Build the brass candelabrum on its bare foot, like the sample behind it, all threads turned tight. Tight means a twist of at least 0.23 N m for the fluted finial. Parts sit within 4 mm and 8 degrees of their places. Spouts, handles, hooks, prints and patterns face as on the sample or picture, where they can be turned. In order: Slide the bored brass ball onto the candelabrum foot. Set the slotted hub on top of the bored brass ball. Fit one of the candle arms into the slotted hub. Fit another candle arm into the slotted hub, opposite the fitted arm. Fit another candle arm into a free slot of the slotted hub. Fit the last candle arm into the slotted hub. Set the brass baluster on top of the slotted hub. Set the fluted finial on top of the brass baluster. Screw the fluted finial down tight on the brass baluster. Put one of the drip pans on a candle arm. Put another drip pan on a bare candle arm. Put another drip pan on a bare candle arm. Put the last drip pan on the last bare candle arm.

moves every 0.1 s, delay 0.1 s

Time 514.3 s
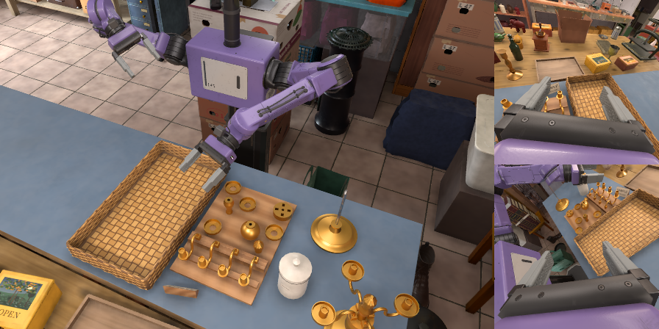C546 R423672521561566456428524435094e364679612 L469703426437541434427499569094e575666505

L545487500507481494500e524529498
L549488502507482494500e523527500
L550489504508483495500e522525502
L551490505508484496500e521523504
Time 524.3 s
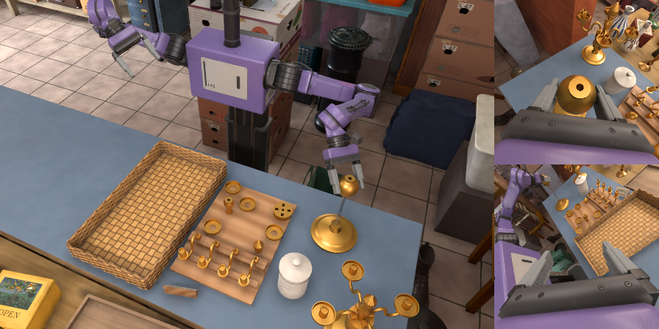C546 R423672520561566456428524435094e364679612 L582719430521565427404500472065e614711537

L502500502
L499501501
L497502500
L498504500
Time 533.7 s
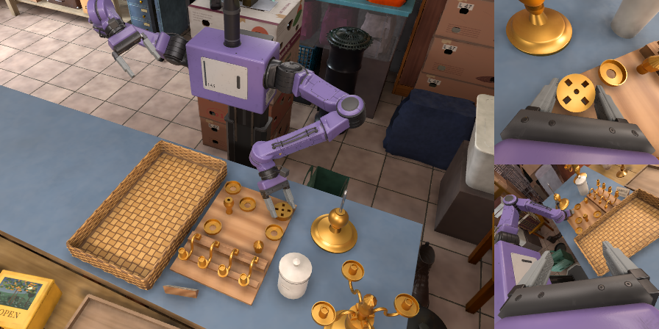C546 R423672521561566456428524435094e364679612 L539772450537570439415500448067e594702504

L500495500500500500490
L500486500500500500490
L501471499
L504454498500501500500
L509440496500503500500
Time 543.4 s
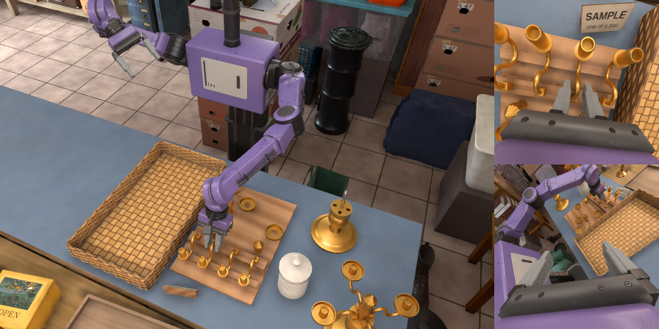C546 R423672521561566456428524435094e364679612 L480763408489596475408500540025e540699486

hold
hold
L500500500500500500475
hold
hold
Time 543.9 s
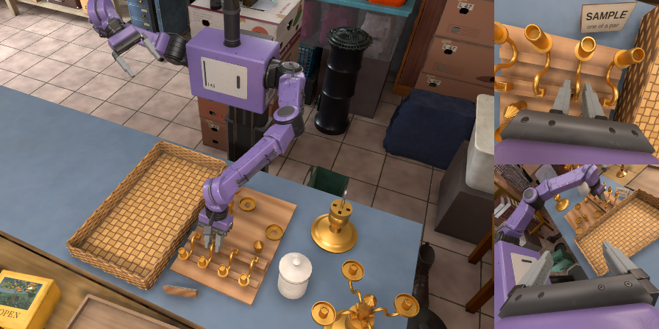C546 R423672521561566456428524435094e364679612 L480763408489596475408500540008e540700486

hold
L500496500
L500488499
L499477499
L499466499
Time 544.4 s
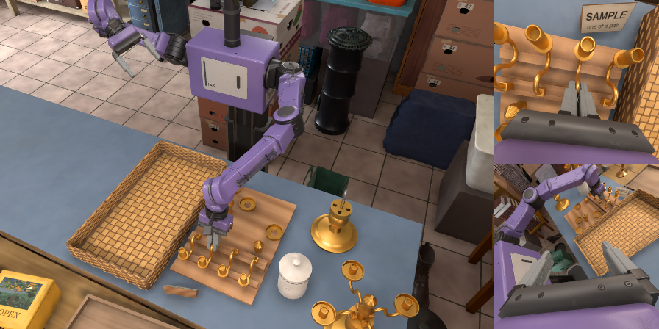C546 R423672520561566456428524435094e364679612 L480762408489596475408500540009e539699486

L503455500
L511447502
L525445504499500500500
L542451507
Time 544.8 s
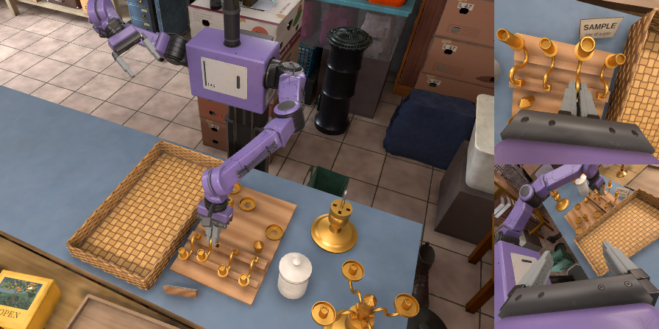C546 R423672521561566456428524435094e364679612 L481750408489596475408500540009e540694487

L556460509499500501500
L565468510499500501500
L569472511499500501500
L569473511
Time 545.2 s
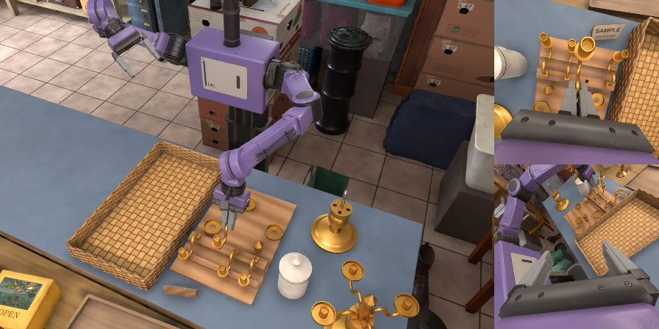C546 R423672521561565456428524435094e364679612 L495736410489596473408500540009e556686489

L569473511499500500500
L568473511499500500500
L568473511
L569474511499500501500
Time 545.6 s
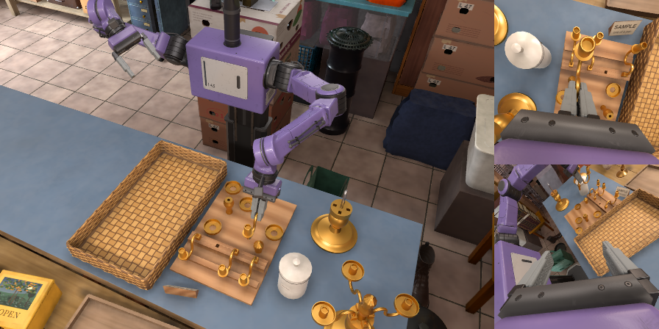C546 R423672521561565456428524435094e364679612 L517728413488595472408500540009e574683495

L569474511
L569474511498500501500
L569474511
L569473511498500500500
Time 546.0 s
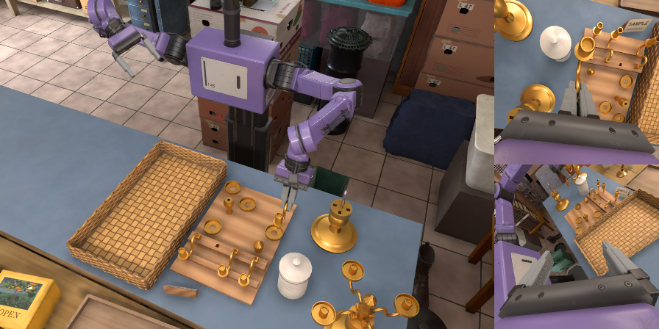C546 R423672521561566456428524435094e364679612 L538720417487595471408500540009e588683503

L567474510
L564475510499500500500
L555479508499500500500
L543484507
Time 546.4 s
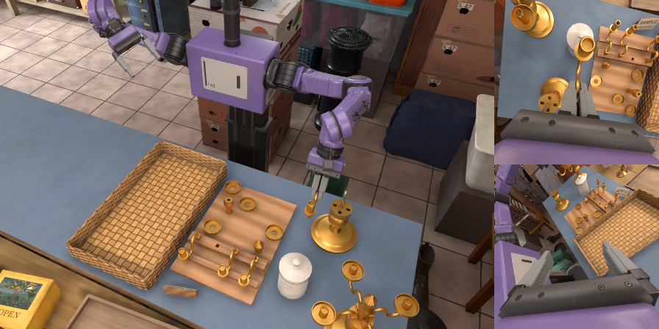C546 R423672521561566456428524435094e364679612 L559712420486594469408500540009e597685511

L529489504
hold
hold
hold
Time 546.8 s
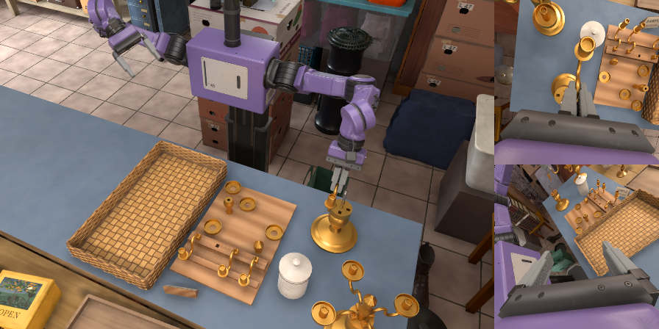C546 R423672521561566456428524435094e364679612 L570707422486594469408500540009e600687514

hold
hold
L503506501
L507513501499500500500
L513525502
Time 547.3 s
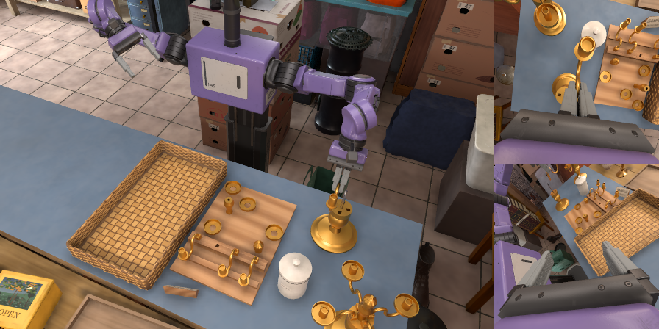C546 R423672521561566456428524435094e364679612 L571708422487594469408500540009e600687514

L517534502
L517542502
L514545502
L509542501
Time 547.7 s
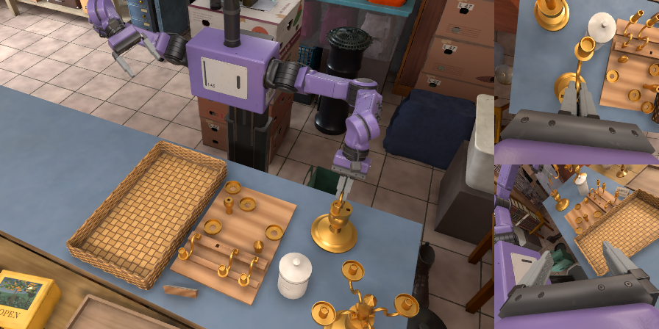C546 R423672521561566456428524435094e364679612 L575719422487594468408501540009e603692517

L504536501
L501526501
L500518501499500500500
L500510501
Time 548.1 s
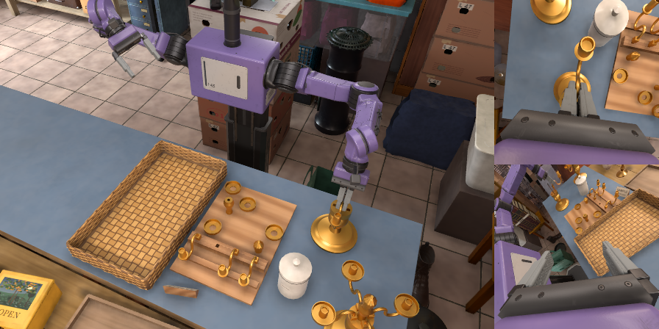C546 R423672521561566456428524435094e364679612 L577730423487594468408501540009e606697519

hold
hold
L500500500
hold
hold
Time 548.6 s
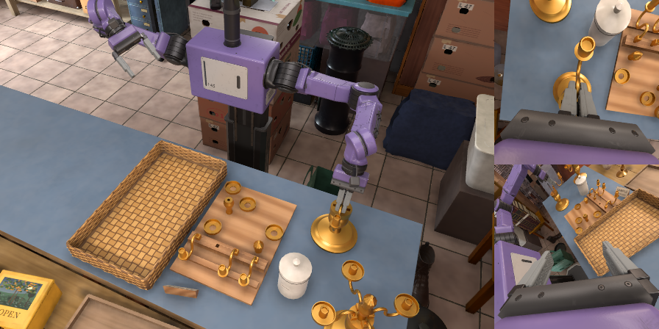C546 R423672521561566456428524435094e364679612 L577732423487594468408501540009e606698520

L500504500
L500508500
L500511500
L500511500
L500508501
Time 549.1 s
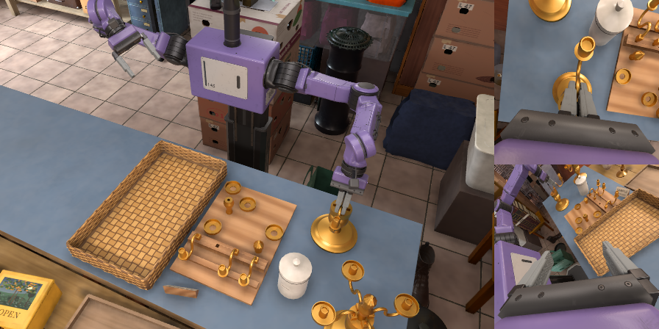C546 R423672521561566456428524435094e364679612 L577734423487594468408501540009e606699520

hold
hold
L500500500
L500500500
hold
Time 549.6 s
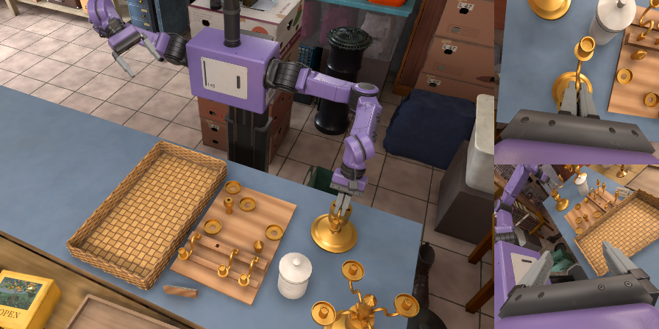C546 R423672521561566456428524435094e364679612 L577736423487594468408501540009e607699520

L500500500500500500512
hold
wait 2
L500499501
L501492503
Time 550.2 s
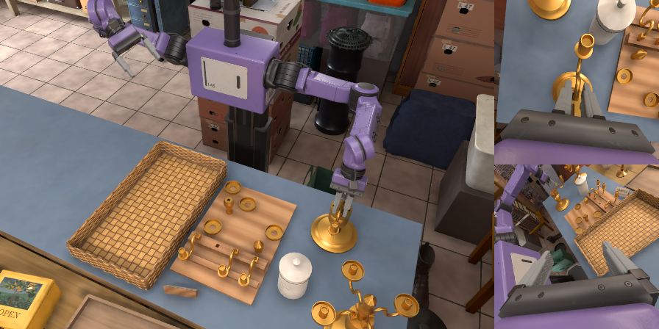C546 R423672521561566456428524435094e364679612 L577736423487594468408501540021e607699520

L502483506
L500469510
L494461514
L475469511501500500500
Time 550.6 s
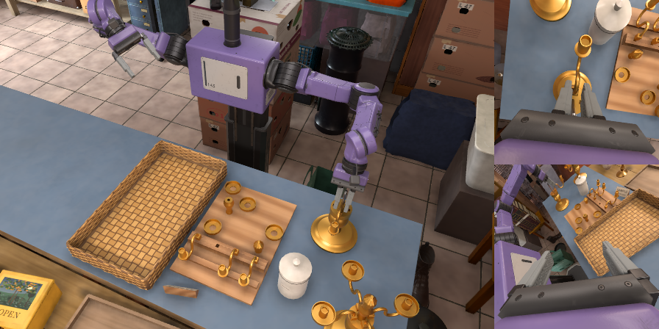C546 R423672521561566456428524435094e364679612 L577730425487594468408501540021e607699521

L455486506
L439504500
L432514496502500499500e483485480
L430518495
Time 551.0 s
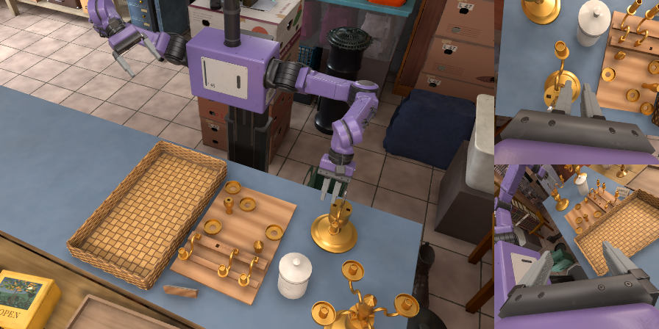C546 R423672521561566456428524435094e364679612 L564725426487594468408501540021e605696519

L429519495501500500504
L429520495501500500500
L429519495
L429519495501500500500
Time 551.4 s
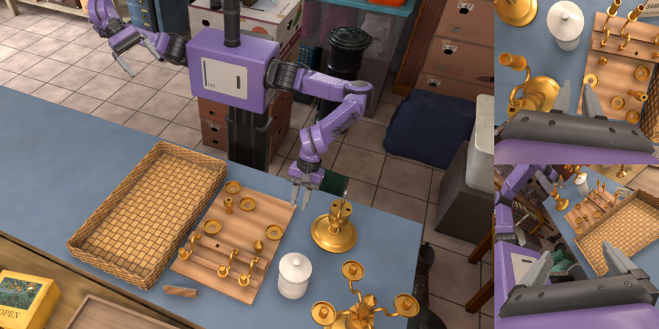C546 R423672521561566456428524435094e364679612 L543731425488595470408501540025e598691511

L429519495
L429520494501500501500
L429520494501500501500
L429519494
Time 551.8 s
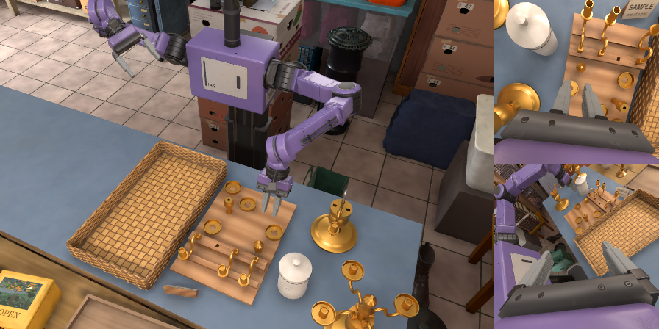C546 R423672521561566456428524435094e364679612 L521737423488595471408501540025e586686501

L429519495501501500500
L429519495
L429519495501500500500
L429519494501500500500
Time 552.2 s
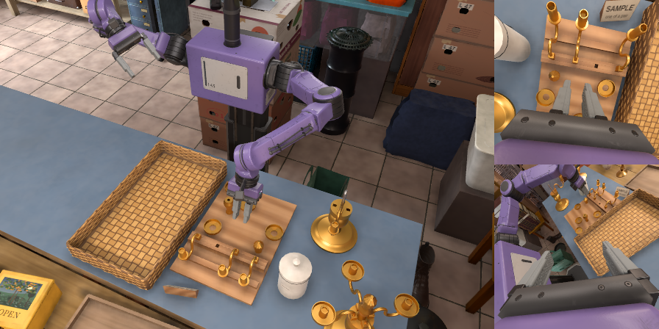C546 R423672521561566456428524435094e364679612 L499743421489595473408501540025e570685493

L430519494
L433518495
L438516496500500500500
L450513496
